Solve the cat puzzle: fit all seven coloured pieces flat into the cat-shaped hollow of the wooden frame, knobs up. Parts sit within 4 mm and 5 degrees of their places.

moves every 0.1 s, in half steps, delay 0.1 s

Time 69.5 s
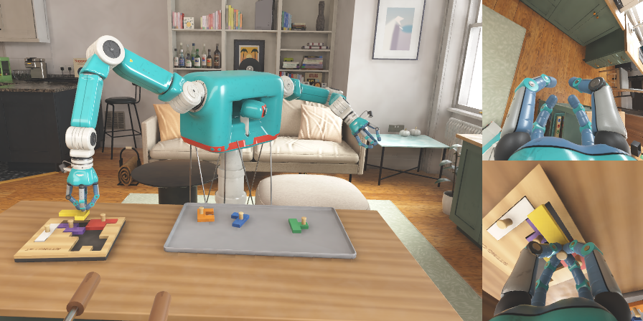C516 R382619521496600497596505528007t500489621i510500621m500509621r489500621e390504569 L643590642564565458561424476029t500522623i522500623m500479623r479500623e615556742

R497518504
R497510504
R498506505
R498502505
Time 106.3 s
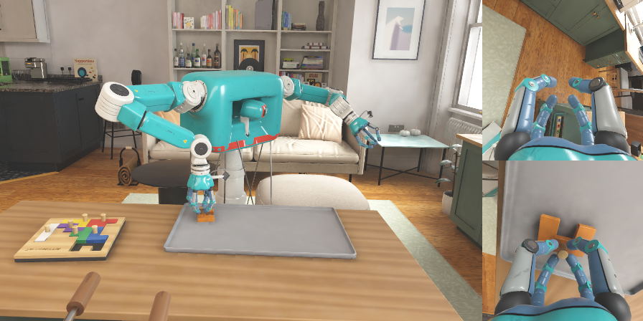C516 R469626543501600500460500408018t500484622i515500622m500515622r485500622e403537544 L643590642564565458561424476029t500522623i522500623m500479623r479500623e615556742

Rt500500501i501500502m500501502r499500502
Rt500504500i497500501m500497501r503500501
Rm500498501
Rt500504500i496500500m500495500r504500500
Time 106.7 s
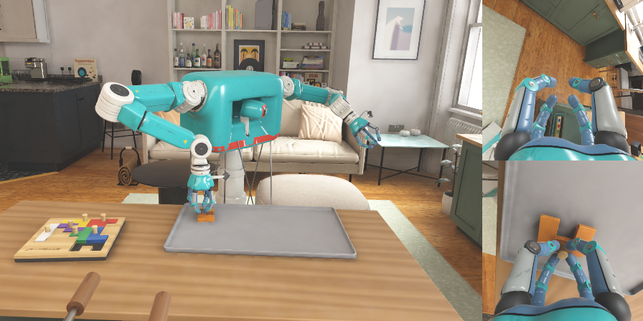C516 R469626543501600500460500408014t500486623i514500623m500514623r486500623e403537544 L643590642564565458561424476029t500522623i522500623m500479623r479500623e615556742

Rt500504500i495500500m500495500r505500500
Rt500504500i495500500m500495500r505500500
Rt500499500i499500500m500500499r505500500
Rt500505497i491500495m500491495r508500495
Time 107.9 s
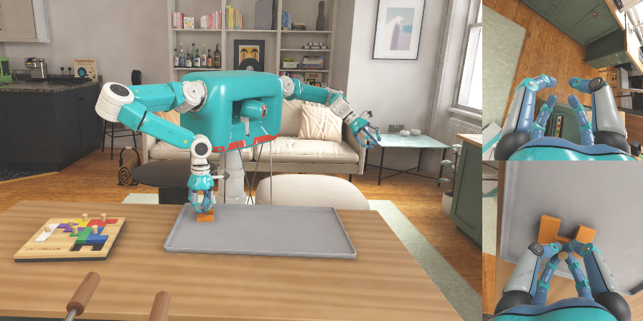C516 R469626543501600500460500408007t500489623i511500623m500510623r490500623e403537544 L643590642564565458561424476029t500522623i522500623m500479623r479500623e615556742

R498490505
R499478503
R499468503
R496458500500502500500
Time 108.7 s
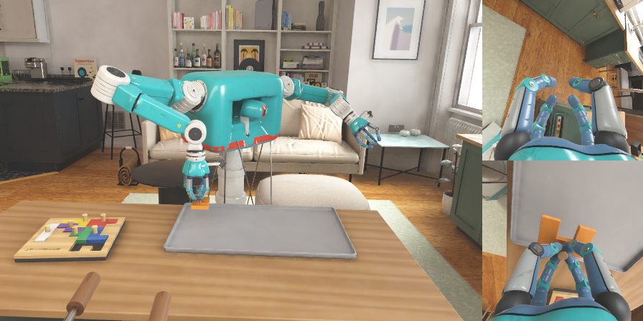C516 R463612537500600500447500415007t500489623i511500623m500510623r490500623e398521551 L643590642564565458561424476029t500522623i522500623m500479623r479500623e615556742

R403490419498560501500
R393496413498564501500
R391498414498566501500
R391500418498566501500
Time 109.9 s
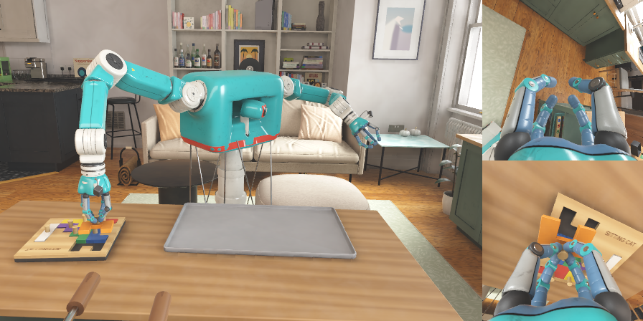C516 R400613489499600499407500538007t500489622i511500623m500510623r490500623e395516555 L643590642564565458561424476029t500522623i522500623m500479623r479500623e615556742

R482532496498512501500
R492530502
R497526504
R500518504
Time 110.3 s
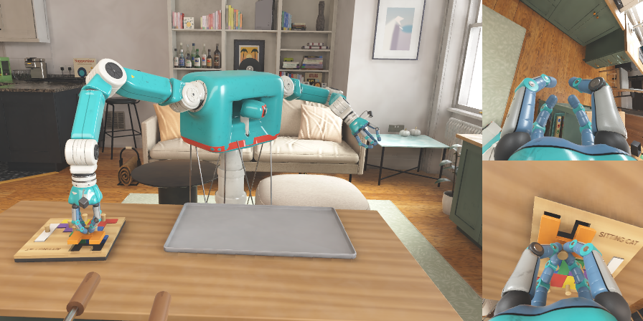C516 R398620488499600499410499543007t500489622i511500623m500510623r490500623e395522553 L643590642564565458561424476029t500522623i522500623m500479623r479500623e615556742

R501510506
hold
hold
hold
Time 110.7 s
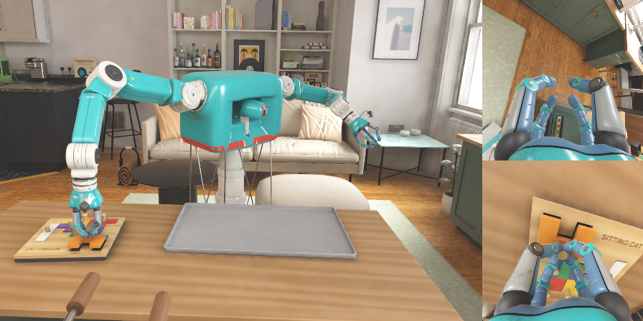C516 R398621488499600499410499543007t500489622i511500623m500510623r490500623e395522553 L643590642564565458561424476029t500522623i522500623m500479623r479500623e615556742

hold
hold
hold
hold
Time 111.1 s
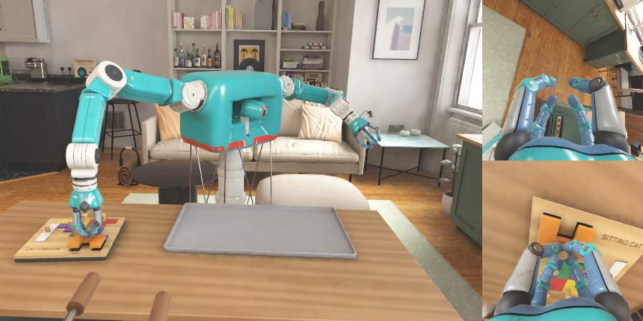C516 R398621488499600499410499543007t500489622i511500623m500510623r490500623e395522553 L643590642564565458561424476029t500522623i522500623m500479623r479500623e615556742

hold
hold
R500498504
R500496504
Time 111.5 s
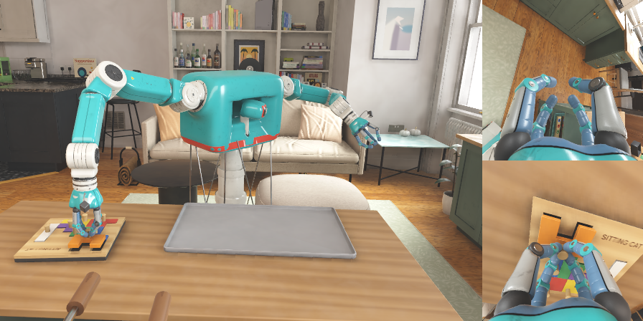C516 R398621488499600499410499543007t500489622i511500623m500510623r490500623e395522553 L643590642564565458561424476029t500522623i522500623m500479623r479500623e615556742

hold
hold
hold
Rm501483490
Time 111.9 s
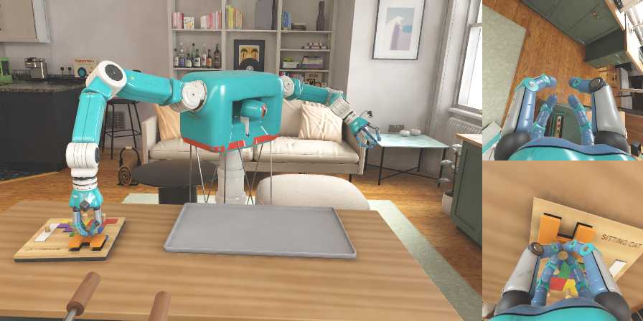C516 R398621487499600499410499543007t500489622i511500623m500510623r490500623e395522553 L643590642564565458561424476029t500522623i522500623m500479623r479500623e615556742

Rm501483490
Rm501483490
Rm501483490
Rm501483490
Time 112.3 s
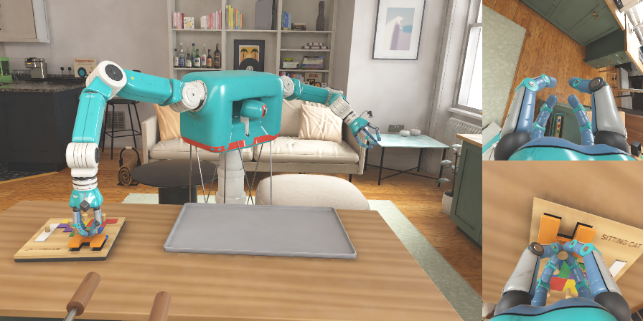C516 R398621487499600499410499543007t500489622i511500623m500510623r490500623e395522553 L643590642564565458561424476029t500522623i522500623m500479623r479500623e615556742

R498502505m501483490
R499504507m501483490
R497504508499498498500m501483490
R497504508m501483490
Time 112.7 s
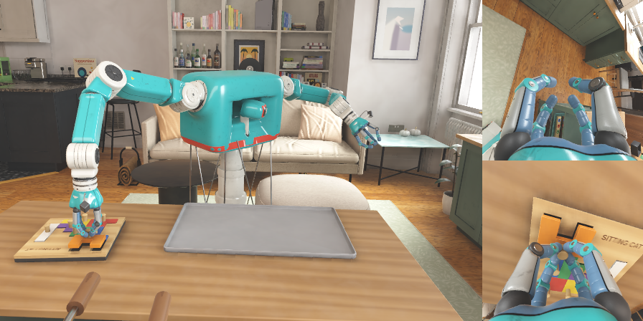C516 R398621488499600499409500543007t500489622i511500623m500510623r490500623e395522553 L643590642564565458561424476029t500522623i522500623m500479623r479500623e615556742

R498506505m501483490
R498506505m502483490
R498506505m502483490
R499504507m502483490
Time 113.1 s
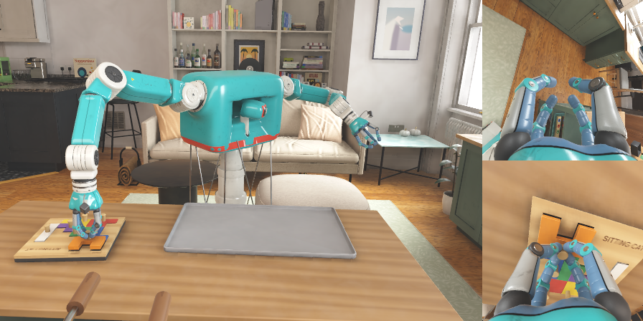C516 R398623488500600499409500542007t500489622i511500623m500510623r490500623e395523553 L643590642564565458561424476029t500522623i522500623m500479623r479500623e615556742

R499504507m502483490
R499504507m502483490
R498506505m502484491
R498508505m502484491
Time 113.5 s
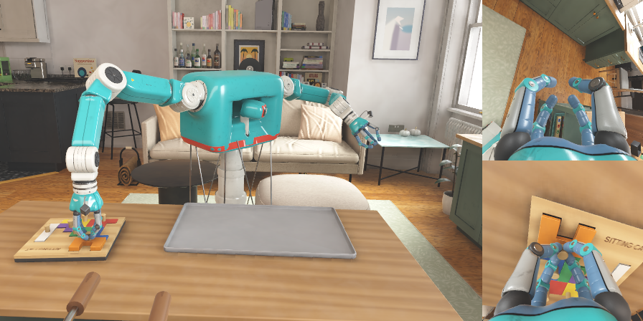C516 R398624488500600499409500542007t500489622i511500623m500510623r490500623e395524552 L643590642564565458561424476029t500522623i522500623m500479623r479500623e615556742

R498508505m502484491
R498506505m502483490r517499489
R498506505m502483490
Rm502484491
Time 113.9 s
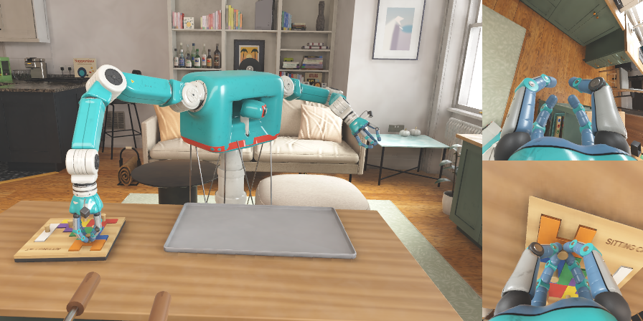C516 R398625488500600499409500542007t500490622i511500623m500510623r490500622e395525552 L643590642564565458561424476029t500522623i522500623m500479623r479500623e615556742

Ri481499488m502482490r518499489
Rt500513492i480499487m502481489r519499488
Rt500514491i479499486m502480488r520499487
Rt500508496i488500493m501489494r511500494
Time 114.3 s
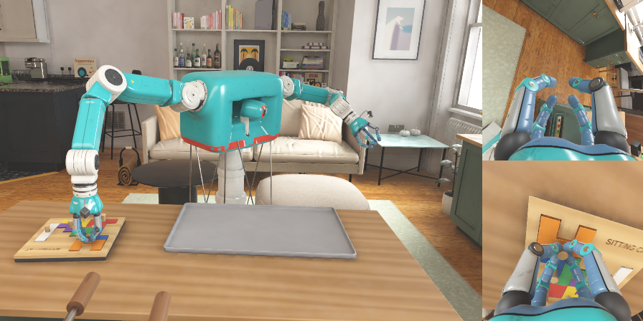C516 R398625488500600499409500542007t500490622i511500623m500510623r490500622e395525552 L643590642564565458561424476029t500522623i522500623m500479623r479500623e615556742

Rt500501500i499500500m500499500r501500500
Rt500498500i501500500m500501500r499500500
Rt500497500i503500500m500503500r497500500
Rt500496499i503500499m500503499r497500499
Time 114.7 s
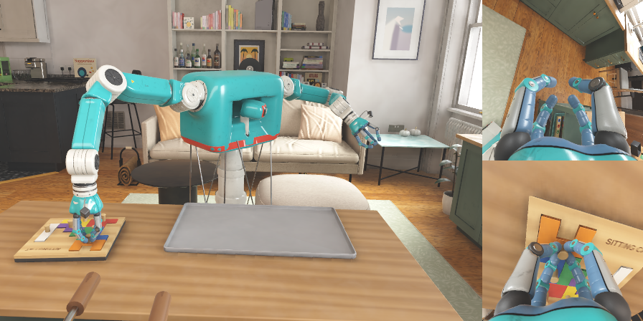C516 R398625488500600499409500542011t500487623i513500623m500512623r488500623e395525552 L643590642564565458561424476029t500522623i522500623m500479623r479500623e615556742

Rt500493500i507500500m500507500r493500500
Rm500507500r493500500
hold
hold
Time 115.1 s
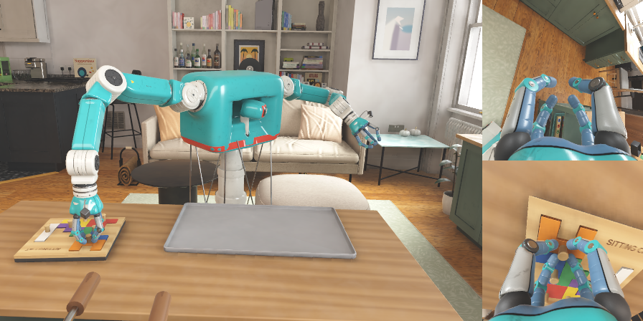C516 R398626488500600499409500542024t500481623i519500623m500519623r482500622e395525552 L643590642564565458561424476029t500522623i522500623m500479623r479500623e615556742

hold
hold
hold
hold
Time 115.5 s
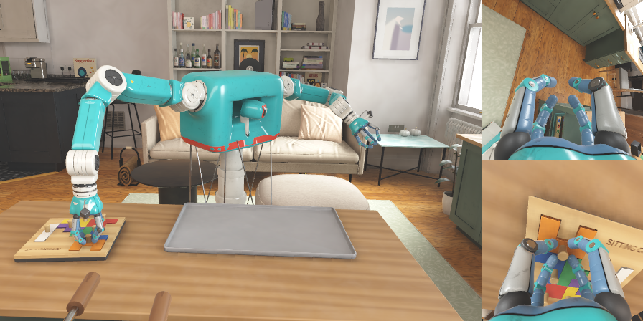C516 R398626488500600499409500542026t500481623i520500623m500520623r481500623e395525552 L643590642564565458561424476029t500522623i522500623m500479623r479500623e615556742

R501498506
Re507548483
hold
Re501554488
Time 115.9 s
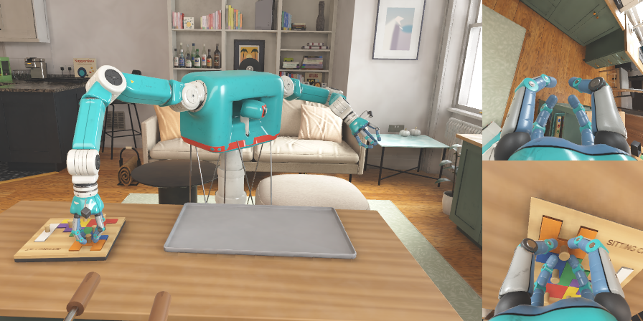C516 R398626488499600499409500542026t500480623i520500623m500520623r481500623e395526552 L643590642564565458561424476029t500522623i522500623m500479623r479500623e615556742

Re496558493
R494498510
Re495560494
Re493564495
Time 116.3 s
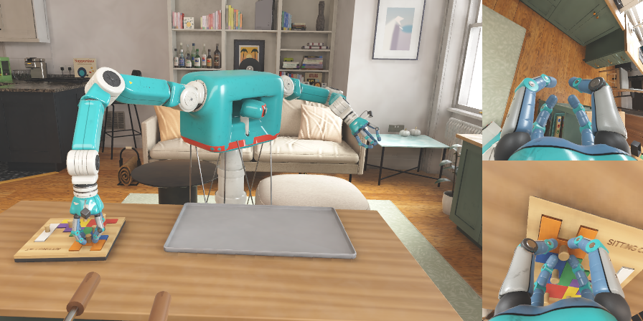C516 R399625488500600499409500542026t500480623i520500623m500520623r481500623e393527553 L643590642564565458561424476029t500522623i522500623m500479623r479500623e615556742

R492496511e490566498
R494494510e490568498
R488496517e484574504
R482498522501500502500e482578509
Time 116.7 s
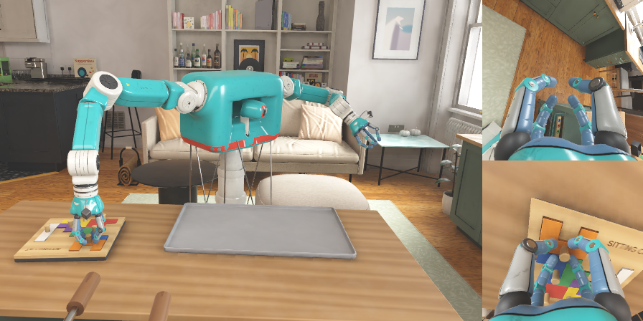C516 R398626488500600499409500542026t500480623i520500623m500520623r481500623e390532555 L643590642564565458561424476029t500522623i522500623m500479623r479500623e615556742

R480500522e484586508
R483502520e490590507
R486502521e496596505
R489500519e506590499
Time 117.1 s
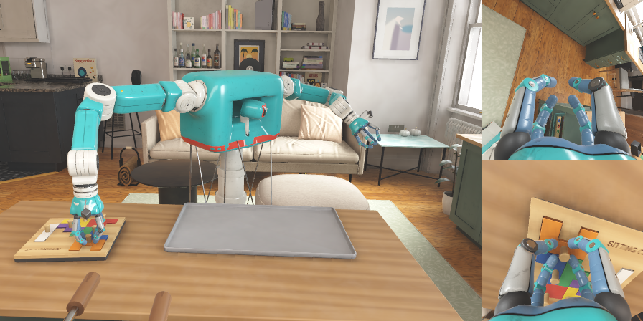C516 R398625488500600499409500542026t500480623i520500623m500520623r481500623e385542560 L643589642564564458561424476029t500522623i522500623m500479623r479500623e615555742

R497500513498500501500e516586492
R500498509e525582487
Re530580485
R500502509499500498500e537572479
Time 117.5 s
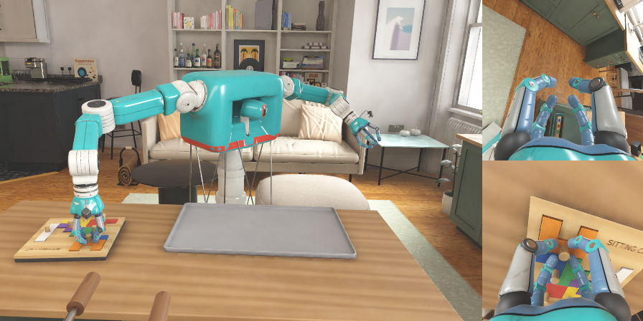C516 R398625488499600499409500542026t500480623i520500623m500520623r481500623e383555564 L643589642564564458561424476029t500522623i522500623m500479623r479500623e615555742

R502502508e543570474
Re546566472
R502502508e550560470
R502498508t500498500i502500500m500501500r498500500e548544467
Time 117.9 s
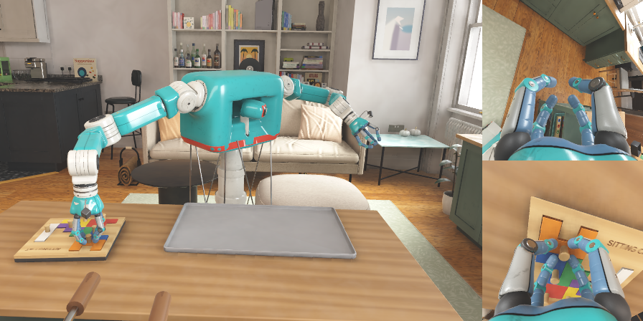C516 R398626488500600499409500542026t500480623i520500623m500520623r481500623e386567566 L643590642564565458561424476029t500522623i522500623m500479623r479500623e615556742

R502486508e538516465
R502466508i501500500e526488462
R502436508e519470461
R500410509498500501500
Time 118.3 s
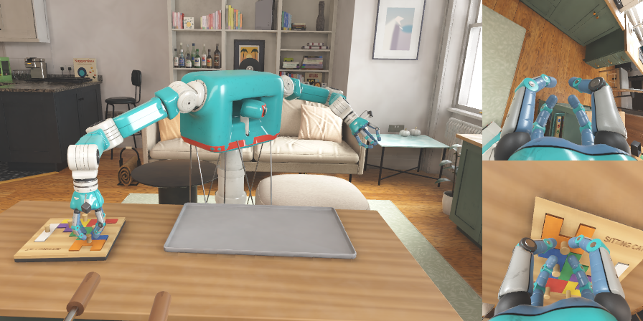C516 R398618488500600499409500542029t500479623i521500623m500521623r479500623e385566566 L643590642564565458561424476029t500522623i522500623m500479623r479500623e615556742

R503396510497500504500
R506402512495500512500
R508422516488500524500
R509450518482500536500
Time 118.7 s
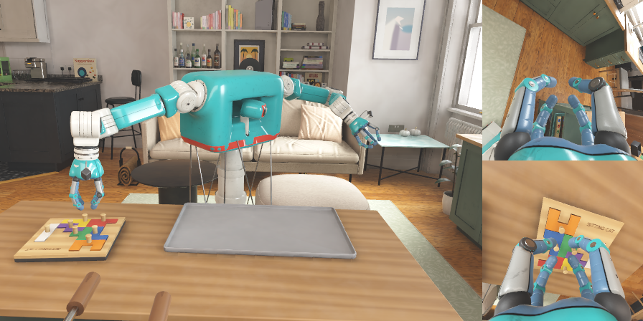C516 R398596489489599493410493542029t500479623i521500623m500521623r479500623e382558566 L643590642564565458561424476029t500522623i522500623m500479623r479500623e615556742

R510478520479500547500
R512498519477500552500
R510506520475500553500
R507506519475500548500
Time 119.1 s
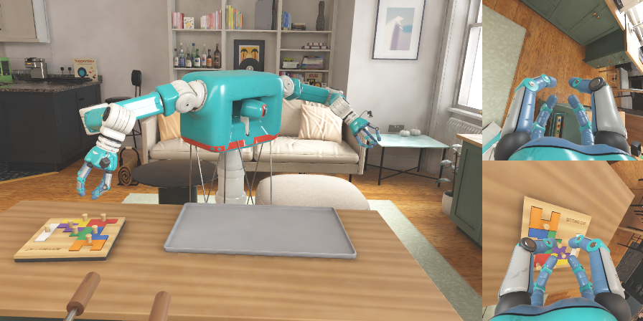C516 R399593491453585476418468546029t500479623i521500623m500521623r479500623e380554568 L643590642564565458561424476029t500522623i522500623m500479623r479500623e615556742

R505506520478500545500
R504504516482500536500
R502502513489500522500
R499502512496500511500
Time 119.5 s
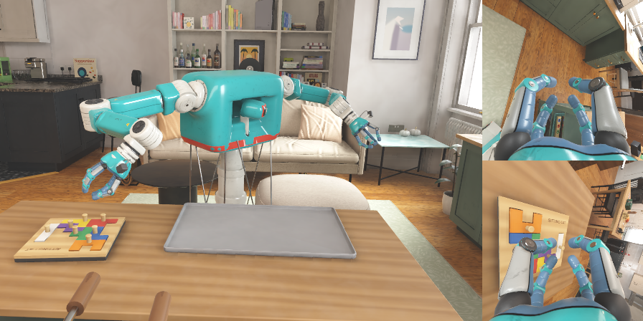C516 R400593492433566466428454552029t500479623i521500623m500521623r479500623e381551565 L643590642564565458561424476029t500522623i522500623m500479623r479500623e615556742

hold
R497500508500500500500
R497502508
hold
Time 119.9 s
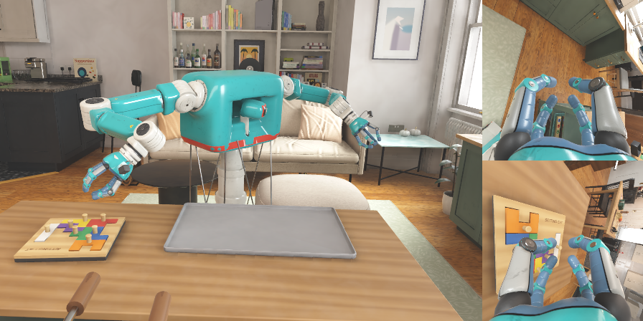C516 R400593492431564466429452552029t500479623i521500623m500521623r479500623e381550565 L643590642564565458561424476029t500522623i522500623m500479623r479500623e615556742

hold
hold
hold
hold
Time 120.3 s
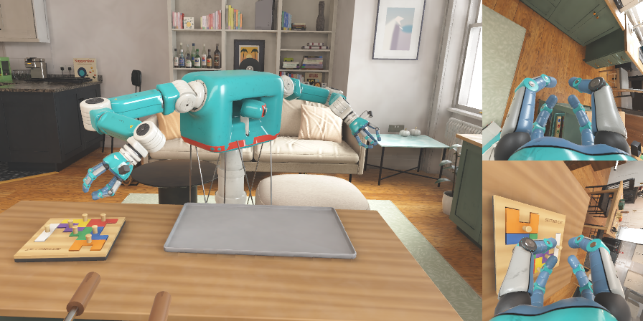C516 R400593492431564466429452552029t500479623i521500623m500521623r479500623e381550565 L643590642564565458561424476029t500522623i522500623m500479623r479500623e615556742

hold
R497502508
hold
hold
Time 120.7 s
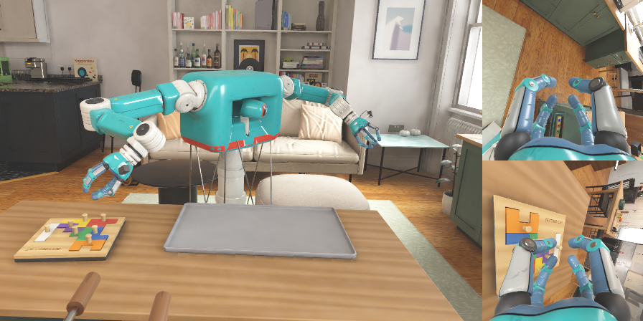C516 R400593492431564466429452552029t500479623i521500623m500521623r479500623e381550565 L643590642564565458561424476029t500522623i522500623m500479623r479500623e615556742

R497502508
hold
hold
hold
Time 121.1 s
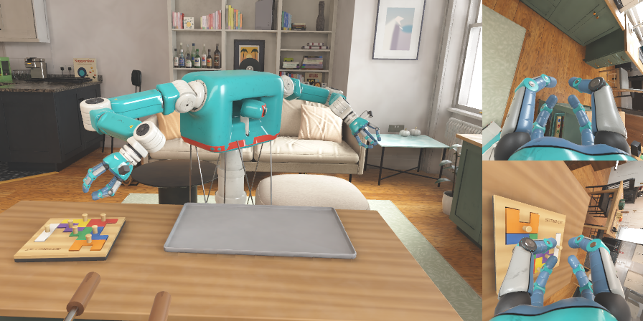C516 R400593492431564466429452552029t500479623i521500623m500521623r479500623e381550565 L643590642564565458561424476029t500522623i522500623m500479623r479500623e615556742

hold
hold
hold
hold
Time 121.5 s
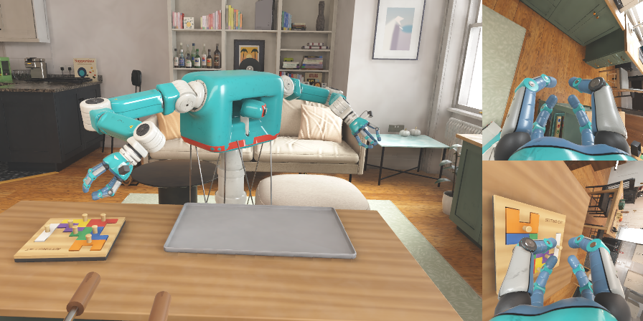C516 R400593492431564466429452552029t500479623i521500623m500521623r479500623e381550565 L643590642564565458561424476029t500522623i522500623m500479623r479500623e615556742

hold
hold
hold
hold
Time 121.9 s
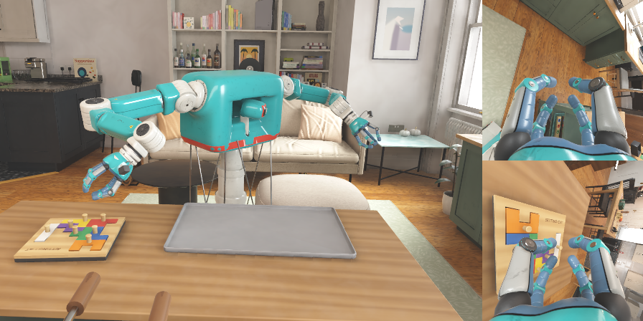C516 R400593492431564466429452552029t500479623i521500623m500521623r479500623e381550565 L643590642564565458561424476029t500522623i522500623m500479623r479500623e615556742

done
